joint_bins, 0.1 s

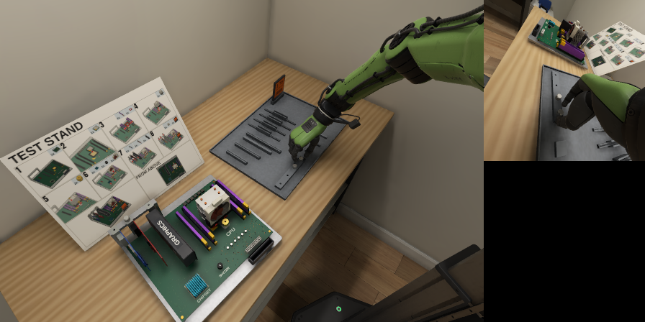R joints -53 47 42 48 47, -19 -570 34, 0 0 -100, 100 0 0, 13, tips 16 27 124, 15 67 126, 6 44 74, -10 40 66. Torso joints 899. Base. Camera 390 -117 730, -25 -57 -78, -91 41 0

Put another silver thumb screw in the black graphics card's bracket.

130 127 126 128 128 34 128 128 128 128 128 128 128 128 128 128 128 128 128 128 128 128
